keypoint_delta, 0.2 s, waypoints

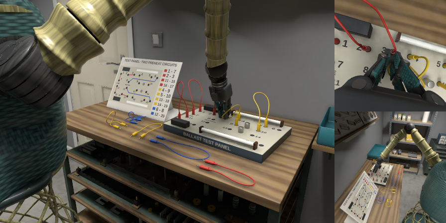R 249 376 1067, 26 93 27, 73 0 -69, 11. Base. Camera 441, -1 33 95, 100 2 0

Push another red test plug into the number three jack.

R501512501505502489489502504 B500500500
